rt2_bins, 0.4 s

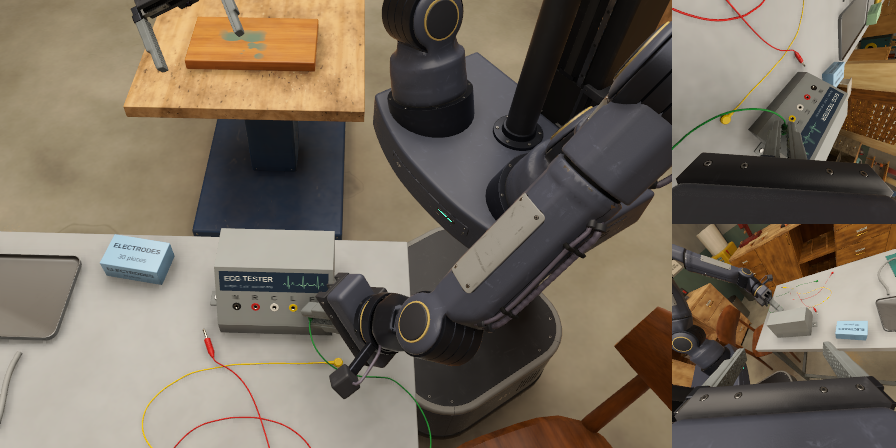R 464 -201 266, 9 85 -52, 89 -31 -35, 110. L 490 152 64, 28 -69 -67, 18 -64 74, 8. Camera 672 493 761, -33 -52 -79, -85 53 0

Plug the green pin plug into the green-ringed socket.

0 128 128 128 128 128 128 0 128 128 128 128 128 128 186
